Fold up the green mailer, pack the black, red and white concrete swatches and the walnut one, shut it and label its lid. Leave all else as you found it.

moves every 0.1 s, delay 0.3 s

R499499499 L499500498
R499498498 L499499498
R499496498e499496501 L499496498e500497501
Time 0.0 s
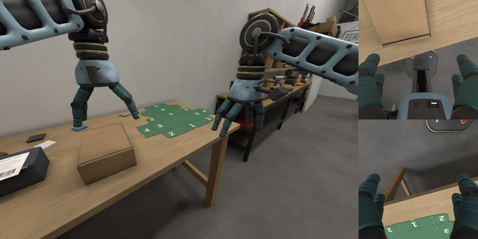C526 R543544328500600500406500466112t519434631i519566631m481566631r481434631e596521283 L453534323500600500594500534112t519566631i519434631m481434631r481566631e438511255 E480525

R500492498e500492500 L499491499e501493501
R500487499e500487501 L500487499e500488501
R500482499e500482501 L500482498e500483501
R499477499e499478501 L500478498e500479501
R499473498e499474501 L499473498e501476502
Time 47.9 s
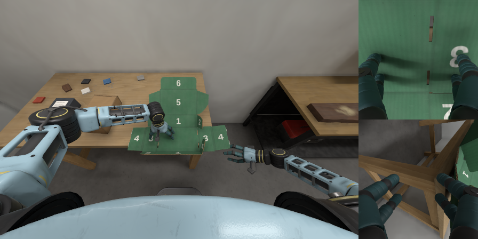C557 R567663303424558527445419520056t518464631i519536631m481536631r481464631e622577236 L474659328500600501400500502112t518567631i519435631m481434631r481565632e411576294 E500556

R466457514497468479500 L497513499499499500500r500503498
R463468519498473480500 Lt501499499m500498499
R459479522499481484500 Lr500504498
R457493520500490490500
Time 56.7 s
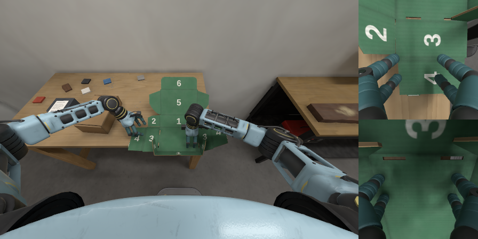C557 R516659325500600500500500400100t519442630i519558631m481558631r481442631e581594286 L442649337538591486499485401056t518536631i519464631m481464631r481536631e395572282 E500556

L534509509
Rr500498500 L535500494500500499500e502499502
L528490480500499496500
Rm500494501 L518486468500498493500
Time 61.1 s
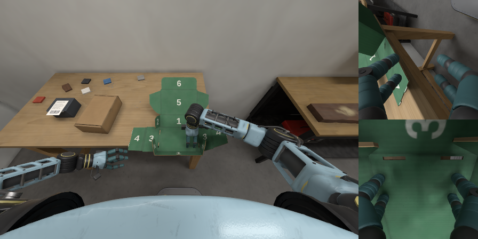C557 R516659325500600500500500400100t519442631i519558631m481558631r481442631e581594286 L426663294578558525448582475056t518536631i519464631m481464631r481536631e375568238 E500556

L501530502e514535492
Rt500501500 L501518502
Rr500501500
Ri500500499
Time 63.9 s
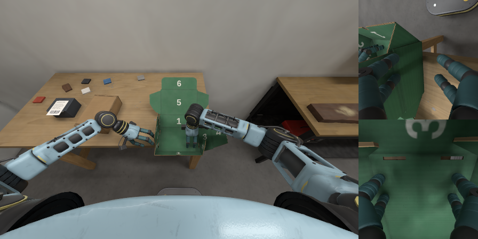C557 R516659325500600500500500400100t519442631i519558631m481558631r481442631e581594286 L462646313558581495419558508056t518536631i519464631m481460631r481536631e386588255 E500556

L461480501501499506500
L452475500501499507500
L451472500500498511500
L452469500500497515500
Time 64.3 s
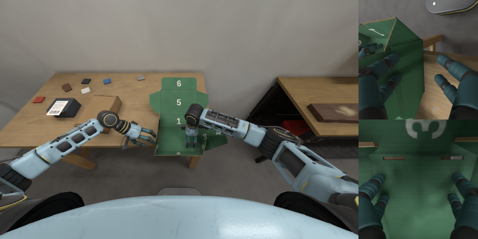C557 R516659325500600500500500400100t519442631i519558631m481558631r481442631e581594286 L457643313556583496417556507056t518536631i519464631m481465632r481536631e384585254 E500556

L455466500500495520500
L457464499501494525500
L467469500501495522500
L480481500500497515500
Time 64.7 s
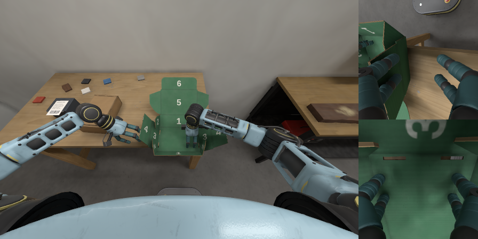C557 R516659325500600500500500400100t519442631i519558631m481558631r481442631e581594286 L439632313540592498408540504056t518536631i519464631m481464631r481536631e377572250 E500556

Ri500499500r500502501
hold
hold
hold
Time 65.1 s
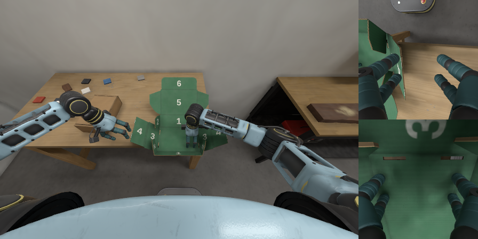C557 R516659325500600500500500400100t519442631i519558631m481558631r481442631e581594286 L431626313524597500403524501056t518536631i519464631m481464631r481536631e376567250 E500556

R502508499m500493502 L514500502500498500500t500507500i500493500m500493500r500507500
R502505500 L527499503499495501500t500519500i500481500m500481500r500519500
R502505510 L538499504495486502500t500526500i500474500m500474500r500526501
R502505521 L542499504492476504500i500477499m500476499r500523500
R502505530 L543500503490469506500t500513499i500485499m500485499r500516499
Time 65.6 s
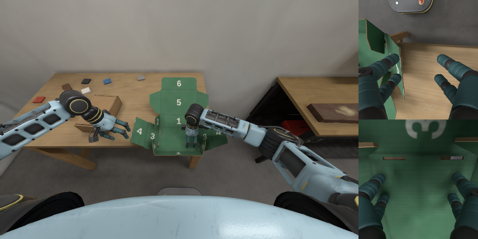C557 R516659325500600500500500400100t519442631i519558631m481558631r481442631e581594285 L435626313524597500403524499069t518543632i519457632m481458632r481542631e377569251 E500556

R502505534 L542503503489465507500
R503505535i500499501m500492501 L542506502489464508500
R503505533t500499500r500499500 L541509500490463508500r500501500
R503505522 L540512498490463509500
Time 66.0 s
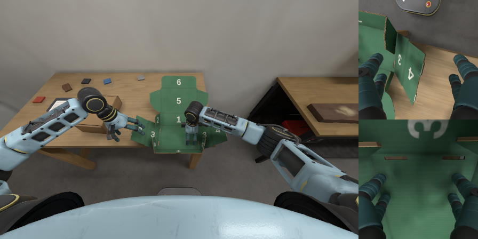C557 R516659332500600500500500400099t518443631i519558631m481558631r481444632e578592288 L448626314518598496407516468112t518565631i519435631m481434631r481565631e385581262 E500556

R503506509r500498500 L539514496491463509500
R503509501t500499500 L539516495492463509500e532514524
R503512499i500498500m500495501r500497499 L538518496493463510500e531510523
L537520497494463510500e529505523
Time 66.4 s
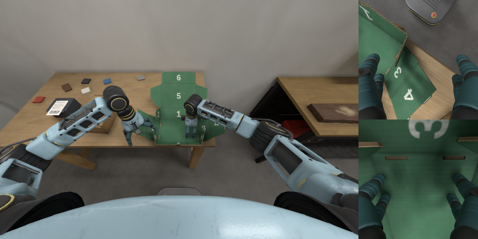C557 R516659340500600500500500400100t518443631i519559631m481556631r481444632e573591290 L459629313512599491424504435112t518566631i519434631m481434631r481566631e397590271 E500556

R503512499m500496501 L535522498494463510500e530505521
Ri500498501r500498500 L531526501495463511500e531508516
Rm500497502r500498500 L527530504495465511500
Rm500498502 L522534506497474508500
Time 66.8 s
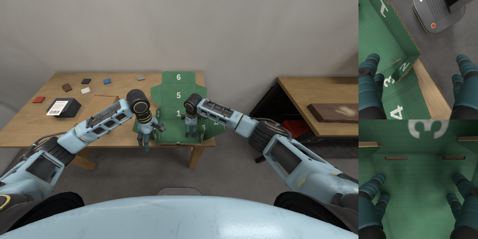C557 R516659340500600500500500400100t518442631i519558631m481556631r481443631e572591291 L473636312504599486463489408112t518566631i519434631m481434631r481566631e407593279 E500556

Rr500497500 L518533507498484505500
Rt500500499 L511525506500492502500
Ri500497500m500499501r500497499
hold
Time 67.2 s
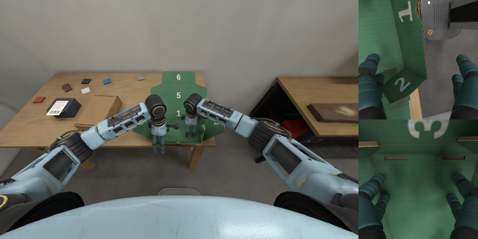C557 R516659340500600500500500400100t518442631i519559631m481556631r481443631e572591291 L480645313499598482494482402112t518566631i519434631m481434631r481566631e417596282 E500556

Rm500499501
hold
Rm500500501
Rt501499501 L501503505
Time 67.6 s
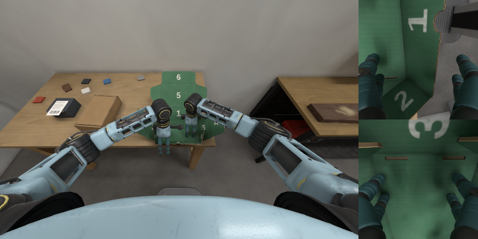C557 R516659340499600500500500400099t518442630i519558631m481556631r481442631e572591291 L482649314499598482499482402112t518566631i519434631m481434631r481566631e419597282 E500556

L501509513
Rm500501501r500497500 L501510523500499500500
L501504530
Ri500499501 L501502527
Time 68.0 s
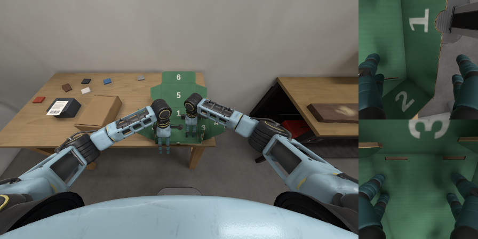C557 R516659341499600500500500400099t519442631i519557631m481556632r481441631e572591291 L482650315499598482499482402112t518566631i519434631m481434631r481566631e419597282 E500556

Rm500502500 L501509517
Rr500501500 L500517507
L500520502t501499501r500498501
R503508498i500501500r500502500 L501515500
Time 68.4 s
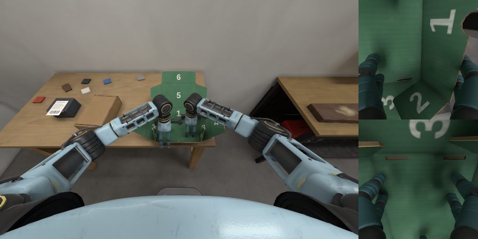C557 R516659341500600500500500400098t519443631i519557631m481557632r481440631e572591291 L482653324500598482500482402112t518567631i519434631m481434631r481568631e424596285 E500556

R503500498m500503499 L501510500r500497501
R503495499 L500508500t500497501
Rr500502500 Lr500496501
Rm500501500 Lt500496501
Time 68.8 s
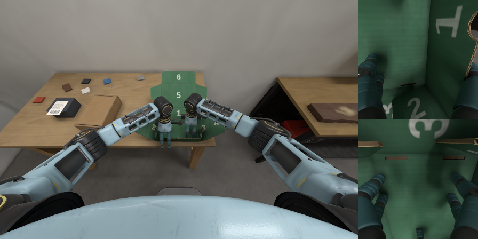C557 R516659340500600500500500400100t519441631i519557632m481557632r481441631e572591291 L482656324500598483500483402112t519569630i519434631m481434631r481567630e425597285 E500556

Rt499501500m500499500
Lt500497502
R500500500 L500507500
Lt500500501r500500501
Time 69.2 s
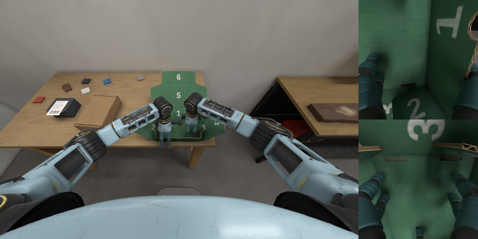C557 R516657340500600500499500400100t519442631i519558632m481559631r481443631e573590291 L482656324500599483500483401112t519566631i519434631m481434631r481566631e424597285 E500556

Lr500501500
Lt500499500
hold
hold
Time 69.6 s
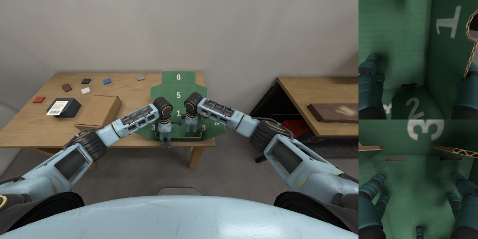C557 R516657340500600500499500400099t518442631i519558632m481558631r481443631e573590291 L482656324500599484500484401112t519568631i519434631m481434631r481566631e424597284 E500556

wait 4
R501478502t500505500i500495500m500494500r500507501
R502457503t500511500i500489500m500488500r500513501 Li500498499m500498499r500499501
R504444504500506500500t500511500m500488500r500512500 Lt499499501
R506448504499514500500t500511500i500490500m500488500r500511500 Lt499498501r500498501
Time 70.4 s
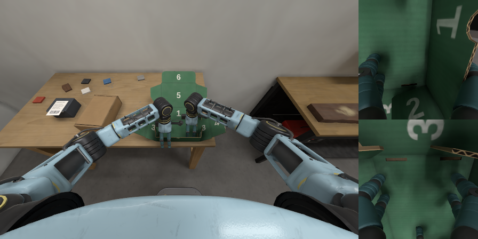C557 R516657340500600500499500400099t518442631i519558632m481558631r481443631e574590291 L482656324500599485500485401112t519567631i519435631m481435632r481567631e424597284 E500556

R510460506499530500500t500511500i500490500m500488500r500510500
R515473507499544500500t500511500i500490500m500488500r500511500
R518482509500554500500t500510500i500490500m500495500r500509500 Lr500498501
R520487509500559500500t500505500i500491500m500495500r500505500 Lr500498501
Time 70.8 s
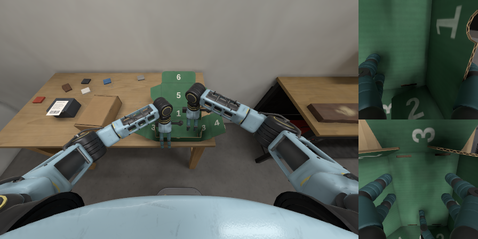C557 R518640341500600501490501401074t518456631i519546632m481544631r481456631e577585293 L482656324500599484500484401112t518567631i519434631m481434631r481567631e424597284 E500556

R520488509500560500500t500503500i500496500m500496500r500503500
R520490509499560500500i500499499m500498499 Lt501498501i500498500
R519495510499560500500t500505499i500494499m500493499r500508499 Lt501498500
R518502510500557500500t500500499i500498500m500499500r500501500 Lm500498499
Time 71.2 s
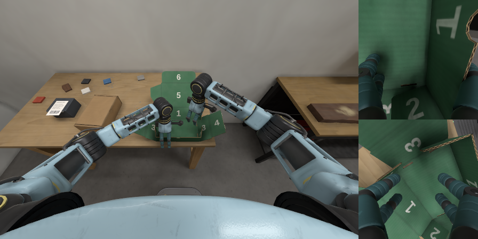C557 R523634344500600500435500424053t518466631i519535632m481536631r481465631e579586292 L482656324500599484500484401112t518566631i519434631m481434631r481566631e424597284 E500556

R515514510500545499500t500499500i500499500 Li500498499
R512524509500530499500 Lt500500501
R507531506500516500500 Lt500501501m500499500
R503531503 Lt500501500i500497499
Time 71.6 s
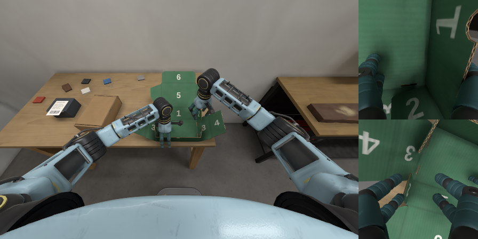C557 R530632347500600500402500481048t518468631i519532631m481532631r481469631e580588290 L482656324500599485500485401112t519565631i519435632m481434631r481566631e423597284 E500556

R501523501
hold
Lt500499500r500499500
hold
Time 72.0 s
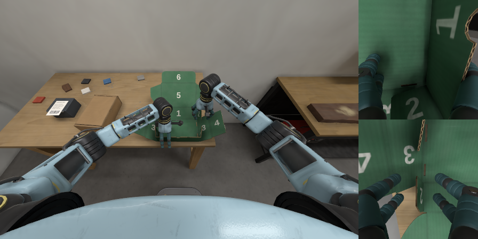C557 R532643349500600500400500501050t518467631i519533631m481533631r481467631e579591289 L482656324500599485500485401112t519566631i519434631m481433631r481566631e423597284 E500556

hold
hold
Lm500500499
Li500496498m500501500
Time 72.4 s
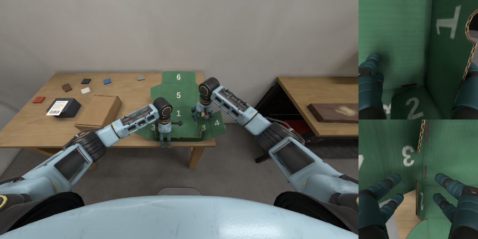C557 R532644349500600500400500500050t518467631i519533631m481533631r481467631e579591288 L482656324500599485500485401112t519566631i519435631m481434631r481565631e423597284 E500556

R501500500 Lm500500501r500501500
Lm500500501
Lt499500500
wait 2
Rt500492500i500493500m500493500r500507500 Li500499500r500498501
Rt500479500i500494502m500494502r500507502
